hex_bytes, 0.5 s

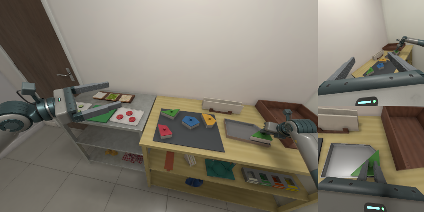R 672 582 480, 27 79 56, 90 -1 -43, 20. L -183 237 380, 82 7 57, 56 13 -82, 128. Camera 668, 0 61 79, 100 0 0

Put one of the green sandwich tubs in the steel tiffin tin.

7A580186A800800800FFF800800800800800800000
